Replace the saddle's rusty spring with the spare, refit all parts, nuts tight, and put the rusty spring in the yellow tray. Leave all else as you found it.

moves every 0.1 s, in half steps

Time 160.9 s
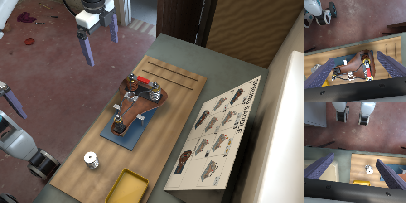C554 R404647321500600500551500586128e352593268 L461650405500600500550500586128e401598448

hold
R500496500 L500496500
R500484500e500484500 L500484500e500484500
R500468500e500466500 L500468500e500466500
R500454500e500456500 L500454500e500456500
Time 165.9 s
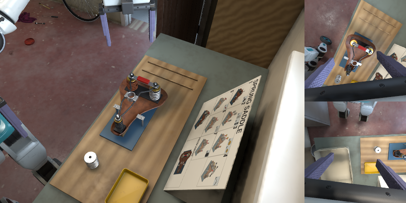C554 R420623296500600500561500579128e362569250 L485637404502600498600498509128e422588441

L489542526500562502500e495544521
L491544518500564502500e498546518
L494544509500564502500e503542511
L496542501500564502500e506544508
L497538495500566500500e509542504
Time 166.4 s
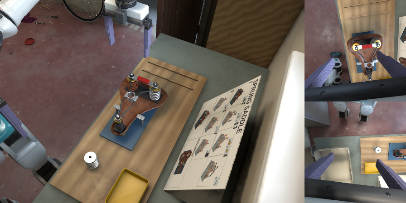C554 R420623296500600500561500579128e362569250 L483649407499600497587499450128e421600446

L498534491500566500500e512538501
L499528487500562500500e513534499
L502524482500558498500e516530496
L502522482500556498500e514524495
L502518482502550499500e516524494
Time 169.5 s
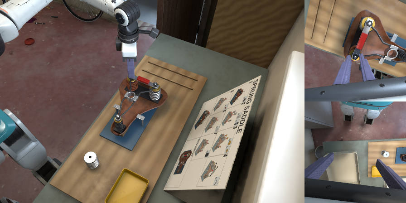C554 R405623286500600500561500579128e349568236 L484678405500600500506500400024e422610447

L500514500
hold
L500500500
L500500498500500500476
hold
hold
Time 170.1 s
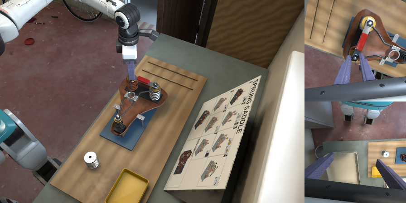C554 R405623286500600500561500579128e349568236 L484680405500600500506500400024e422610447

hold
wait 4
L500500500
hold
hold
L500500500500452500500
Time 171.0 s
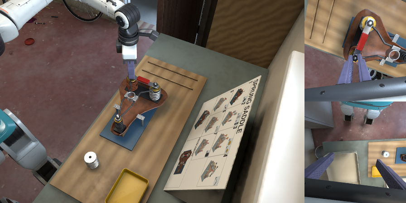C554 R405623286500600500561500579128e349568236 L484680405500600500506500400014e422610447

L500500500500404500500e500508502
L500500500500386500500
L500500500500384500500
L500500500500384500500
L500500500500384500500
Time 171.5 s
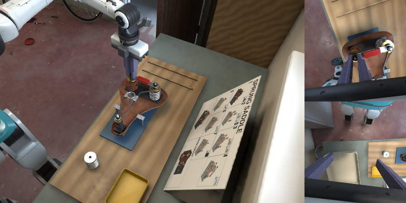C554 R405623286500600500561500579128e349568236 L484680405500600500588500452014e422611447

L500500500500384500500
L500500500500384500500
L500500500500384500500
L500500500500386502500
L498500500500386502500e500508502
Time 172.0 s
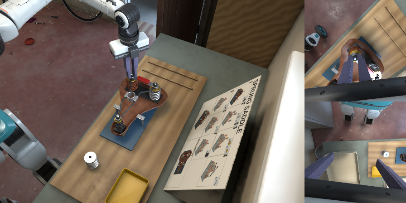C554 R405623286500600500561500579128e349568236 L484680405500600500589500547014e422610447

L498500500500384500500
L498500500500384502500
L498500500500384502500
L498500500500384502500
L498500500500384502500
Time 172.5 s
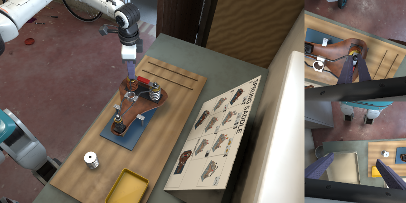C554 R405623286500600500561500579128e349568236 L484680405500600500488500599014e422610447

L498500500500386502500
L498500500500386502500
L498500500500384502500e500504500
Re495496503 L498500500500384500500
L499500498500384500500
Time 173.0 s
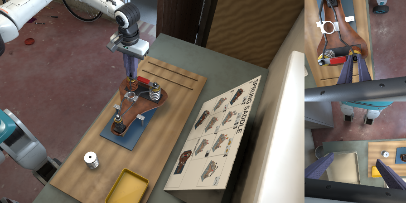C554 R405623286500600500561500579128e349568236 L484680405500600500407500536014e422610447

L499500498500384502500
L499500498500384502500
L499500498500392500510e500508502
L500500498500434500500
L500500498500478500500
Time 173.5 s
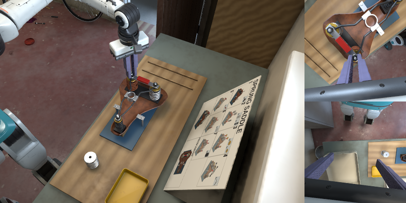C554 R405623286500600500561500579128e349568236 L484680405500600500416500445014e422610447

hold
hold
hold
hold
hold
L500500500500548500500
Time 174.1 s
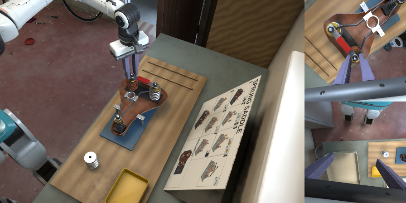C554 R405623286500600500561500579128e349568236 L484680405500600500414500448024e422611447

L500500500500596500500
L500500500500614500500
L500500500500616500500
L500500500500616500500
L500500500500614502500
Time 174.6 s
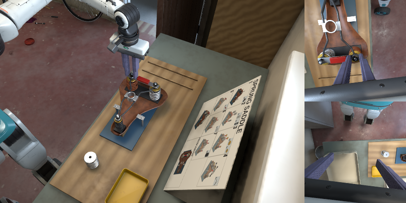C554 R405623286500600500561500579128e349568236 L484680405500600500414500550024e422610447

L500500500500614502500
L500500500500616500500e500508502
L500500500500616500500
L500500500500614500500
L500500502500614500500
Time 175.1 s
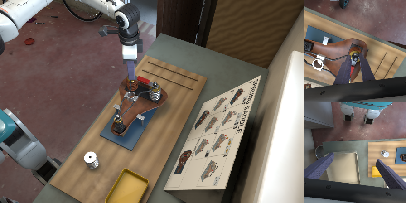C554 R405623286500600500561500579128e349567236 L484680405500600500504500600024e422611447

L500500500500616500500
L500500500500616500500
L500500500500616500500
L500500500500614500500
L500500500498614500500e500506500
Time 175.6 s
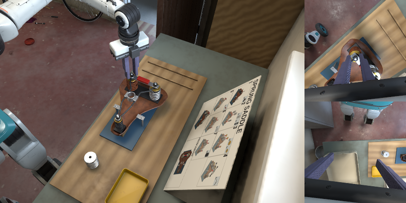C554 R405623286500600500561500579128e349567236 L484680405500600500591500542024e422610447

L500500500498616500500
L500500500500616500500
L500500500500614498500
L500500500500614498500
L500500500500616500500
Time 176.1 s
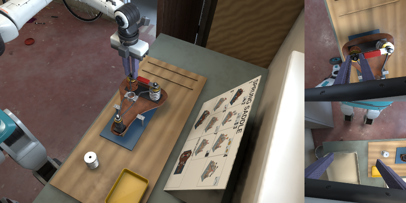C554 R405623286500600500561500579128e349568236 L484680405500600500579500439024e422610447

L500500500500616500500
L500500500500614500500e500508502
L500500500500606500476
L500500500500568500500
L500500500500524500500
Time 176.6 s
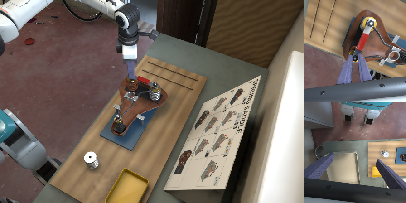C554 R405623286500600500561500579128e349568236 L484680405500600500507500400014e422611447

hold
hold
hold
L500500500500452500500
L500500500500404500500
L500500500500386500500
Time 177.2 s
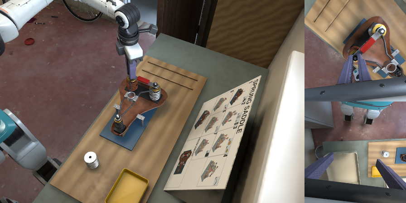C554 R405623286500600500561500579128e349568236 L484680405500600500551500414014e422611447

L500500500500384500500
L500500500500384500500
L500498500500384500500
L500498500500384500500e500508502
L500498500500386500500
